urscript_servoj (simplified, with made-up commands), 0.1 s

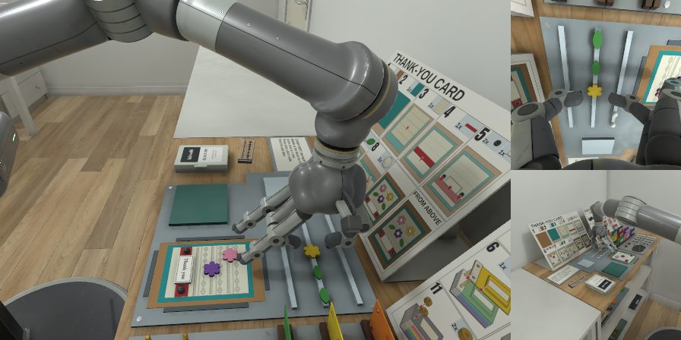R joints 1 70 -67 68 31 96 110, 626 -370 27, -4 1 -100, -93 36 5, 40, tips 0 -33 158, 30 118 163, 0 31 161, -30 124 157. Torso joints 685. Base. Camera 373 -653 436, 37 73 -57, 90 -43 2
servoj([0.0249, 1.2172, -1.1757, 1.1891, 0.5480, 1.6722, 1.9229])
rq_move(188)
set_thumb([0.000, -0.033, 0.158])
set_index([0.030, 0.118, 0.163])
set_middle([0.000, 0.031, 0.161])
set_ring([-0.030, 0.124, 0.157])
set_torso([0.685])
set_base([0.000, 0.000, 0.0000])

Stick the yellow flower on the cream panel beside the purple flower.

servoj([0.0224, 1.2150, -1.1765, 1.1950, 0.5519, 1.6669, 1.9213])
set_index([0.030, 0.123, 0.159])
set_middle([0.000, 0.031, 0.160])
set_ring([-0.030, 0.124, 0.158])
set_base([0.000, 0.000, 0.0001])
